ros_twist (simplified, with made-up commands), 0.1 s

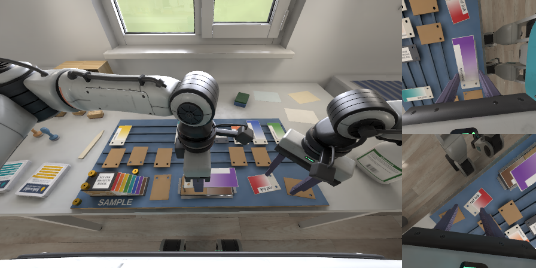R 310 -242 61, 0 1 -100, 71 70 1, 66. L 311 6 87, -1 0 -100, -100 -1 1, 57. Base. Head 0 49. Camera 148 0 457, 66 0 -75, 0 -100 0

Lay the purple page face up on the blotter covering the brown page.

right_twist: {linear: {x: 0.000, y: -0.137, z: -0.001}, angular: {x: -0.01, y: -0.01, z: -1.73}}
right_gripper: {position: 0.066}
left_twist: {linear: {x: 0.000, y: 0.000, z: 0.000}, angular: {x: 0.00, y: 0.00, z: 0.00}}
left_gripper: {position: 0.053}
cmd_vel: {linear: {x: 0.000, y: 0.000}, angular: {z: 0.00}}
head: {pan: 0.00, tilt: 0.00}
